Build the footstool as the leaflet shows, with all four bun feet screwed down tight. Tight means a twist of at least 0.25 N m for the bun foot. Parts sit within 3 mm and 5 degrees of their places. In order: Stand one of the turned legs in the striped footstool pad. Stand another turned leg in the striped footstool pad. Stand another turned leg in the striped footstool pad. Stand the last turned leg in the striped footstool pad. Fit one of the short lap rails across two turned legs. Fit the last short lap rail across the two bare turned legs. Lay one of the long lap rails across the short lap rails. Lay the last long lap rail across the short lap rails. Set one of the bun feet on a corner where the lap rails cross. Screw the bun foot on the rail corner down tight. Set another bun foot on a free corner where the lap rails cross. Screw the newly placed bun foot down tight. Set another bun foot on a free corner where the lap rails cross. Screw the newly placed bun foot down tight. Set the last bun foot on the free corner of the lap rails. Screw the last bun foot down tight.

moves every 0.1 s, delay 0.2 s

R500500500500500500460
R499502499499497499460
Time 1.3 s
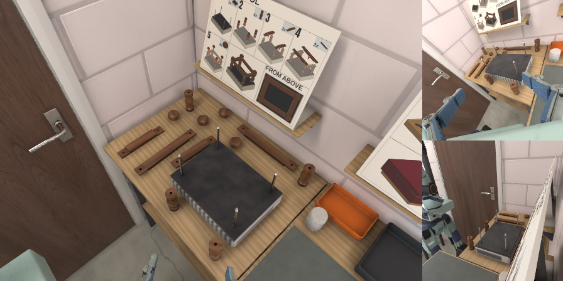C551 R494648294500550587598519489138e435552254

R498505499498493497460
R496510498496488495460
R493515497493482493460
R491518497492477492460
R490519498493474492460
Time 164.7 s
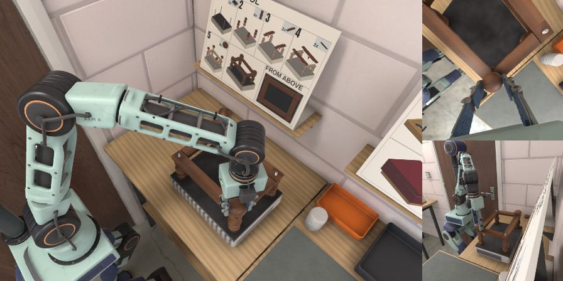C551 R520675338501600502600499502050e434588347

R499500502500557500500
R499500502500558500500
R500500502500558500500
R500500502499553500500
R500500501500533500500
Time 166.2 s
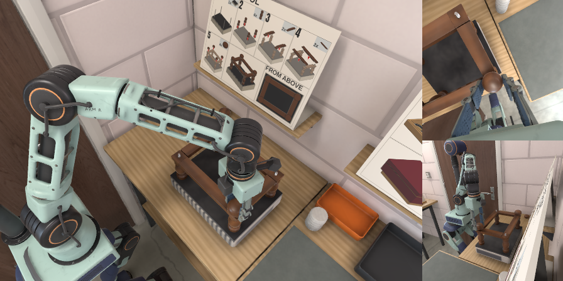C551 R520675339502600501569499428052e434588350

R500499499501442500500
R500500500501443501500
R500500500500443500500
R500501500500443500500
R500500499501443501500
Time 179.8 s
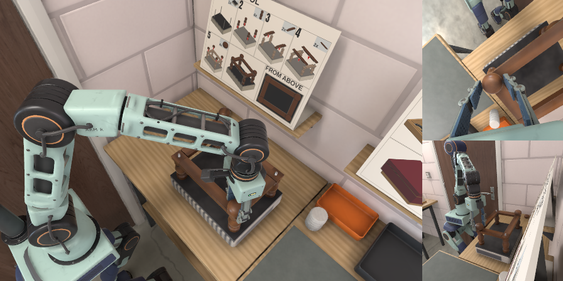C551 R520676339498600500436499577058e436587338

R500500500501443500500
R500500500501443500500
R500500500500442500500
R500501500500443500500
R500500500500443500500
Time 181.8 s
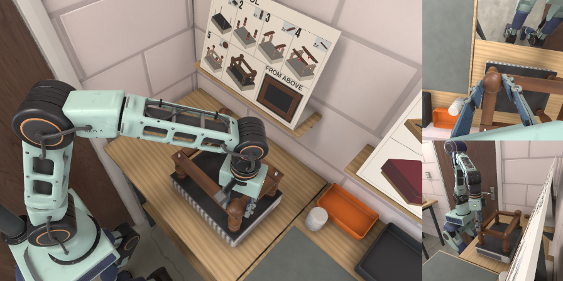C551 R521676339499600499419499559049e436586338

R498500500498558500500
R497500500498557500500
R497500500498557500500
R497500501499558500500
R497500501499558501500
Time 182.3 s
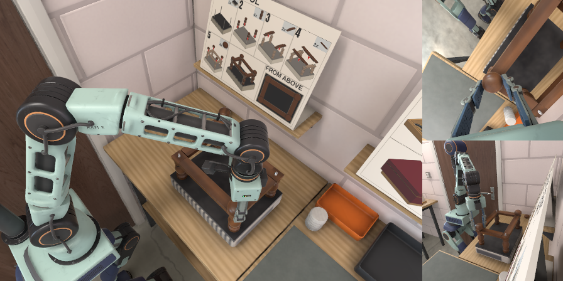C551 R521676339499600501516499599049e436587341

R498500501499558501500
R498500502499557501500
R498500502499558501500
R498500502499558501500
R498500502499556501500
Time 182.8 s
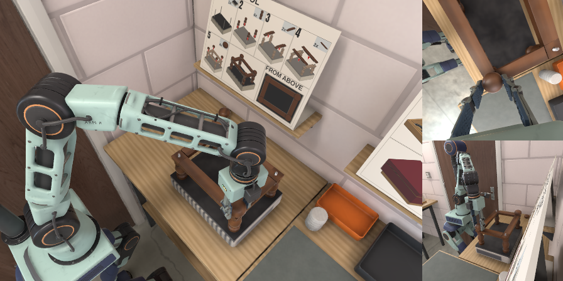C551 R520676338500600502595499530049e435587344

R499500502500543501500
R499499502500529501500
R499499502500522500500
R499499502500521500500
R499499502500522500500
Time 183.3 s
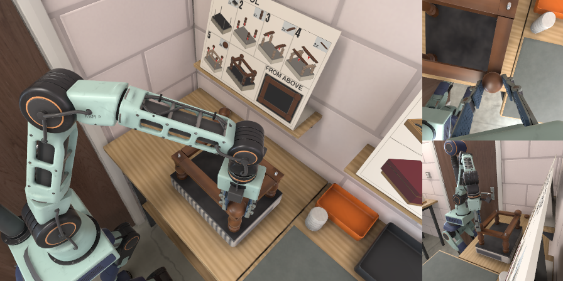C551 R520676338501600501591500458049e434588348

R500499502500522500500
R500499502500522500500e500503509
R500499502500522500500
R500499502500514500500
hold
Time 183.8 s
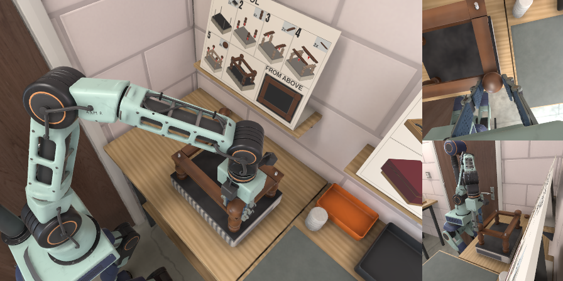C551 R520676339501600501568500426050e435589352

hold
R499499501500501500524
hold
hold
hold
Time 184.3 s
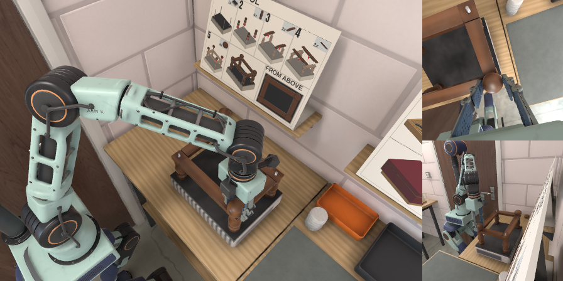C551 R520676339501600501564500423059e434589352

hold
hold
R500499500
R500492501
R501483503501500499500
R502473509502499498500
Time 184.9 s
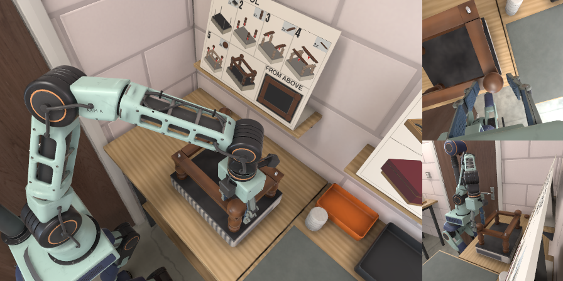C551 R520674339501600501564500423074e434589352

R503467518503498497500
R503472533505496495500
R503482546507495494500
R503491552508494493500
R503496554509494492500
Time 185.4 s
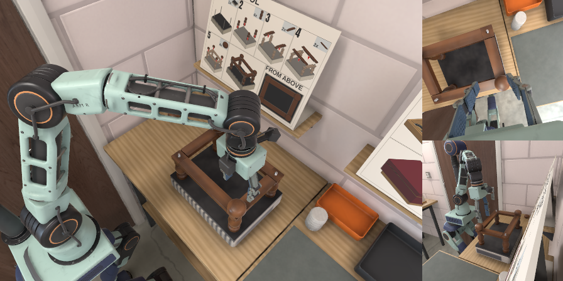C551 R522660353509599509568500427074e428586349

R501499555509495492500
R499501555510496492500
R498504555510496492500
R497505552510496493500
R495507553510497493500
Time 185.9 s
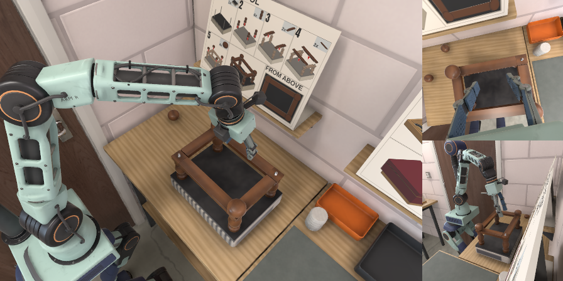C551 R522660383522594526575501434074e422584348

R493510553511498493500
R491511552511498493500
R490513550510498493500
R489516551509499493500
R488519549509501493500
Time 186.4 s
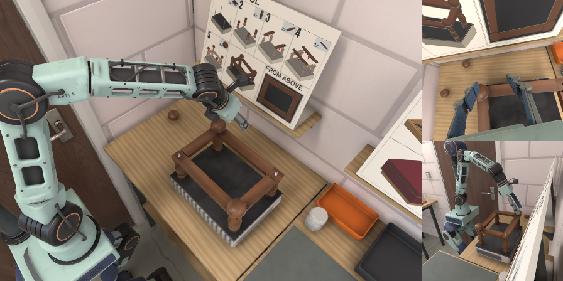C551 R519665412532584544578503438074e418584349

R488522548508502494500
R488523547508502494500
R488525547507504493500
R488526543507506492500
R489526537506507493500
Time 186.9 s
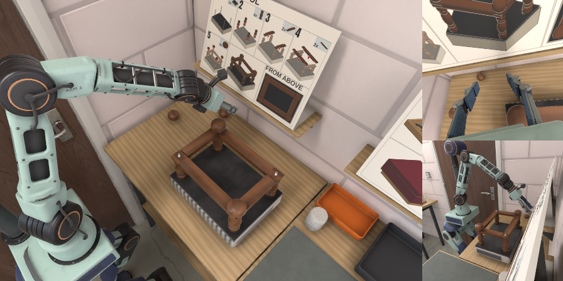C551 R513677439543572554576503435074e418586358

R493525529504508495500
R493525527503508495500
R492530530503511494500
R491535532503514494500
R490539529501514496500
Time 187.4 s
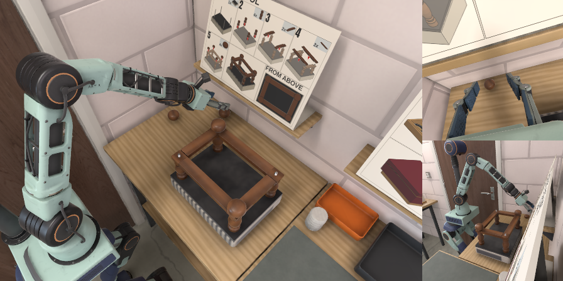C551 R509692457560562550564500423074e426592367

R495536520500512497500
R500529512500508498500
R502520507
R502509503501501500500
R501503501
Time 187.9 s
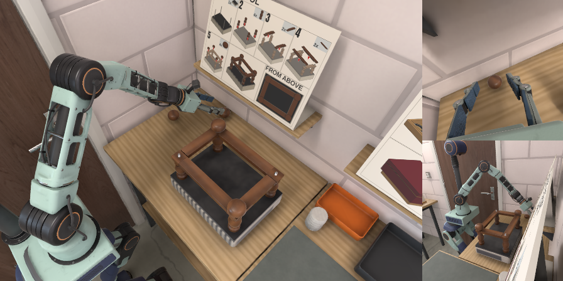C551 R506709467571559538549498413074e428606385

hold
hold
R504504501
R507509503
R511515505499500500500
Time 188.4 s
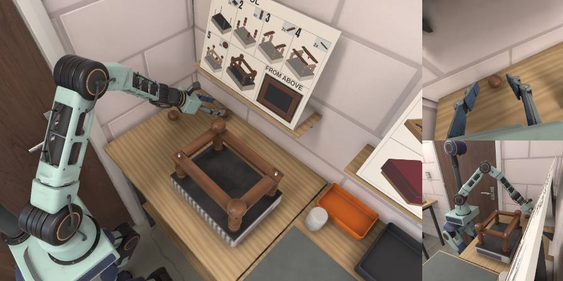C551 R507710468571559539549499413074e429607386

R513518507
R513519507500499500500e507516512
R511517506
R508513505
R506511503
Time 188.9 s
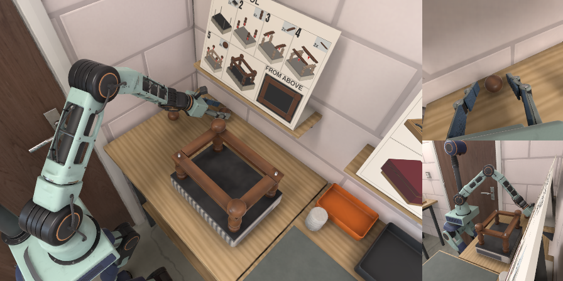C551 R514719471571559539549498413074e433615392

R503506502
hold
R500500500
hold
R500500499500500500460
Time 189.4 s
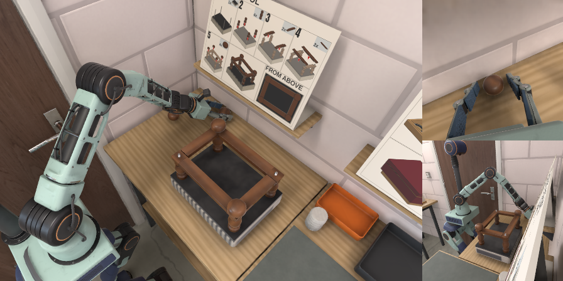C551 R515722472571559539549498413074e435617393

R500500500500500500460
R500500500500500500460
R500500500500500500460
R500500500500500500460
R500500500500500500490
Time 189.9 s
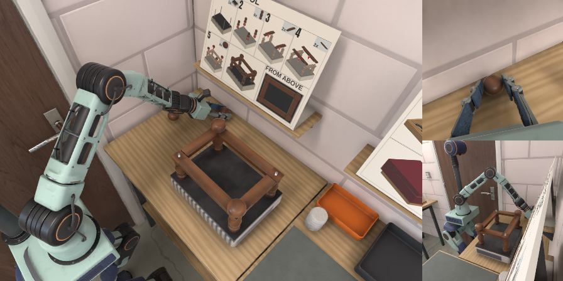C551 R515722472571559539549498413050e435617393

R500499500500500500490
R498494500498497501490
R494489499496493503500
R487490497493486505500
R481495496491480506500
R474499493490475507500
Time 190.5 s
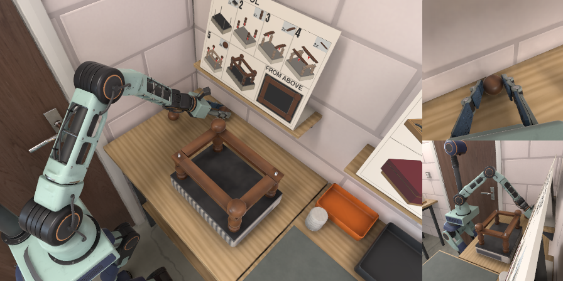C551 R512719471563564543559495420050e434612389

R469501490490473508500
R466500487491471507500
R466498486492470506500
R467493484493469505500
R468490483494469504500
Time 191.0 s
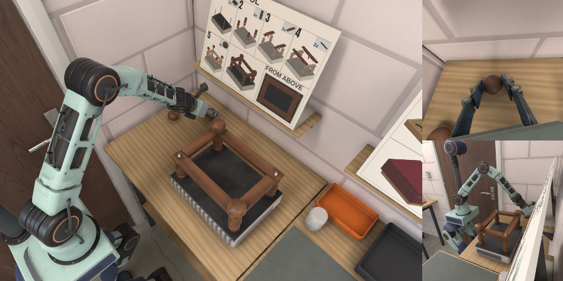C551 R498719467533577554589493455050e439603376

R470486480495469503500
R473484478495469502500
R477482476495469501500
R480481473496469500500
R483480470496469500500
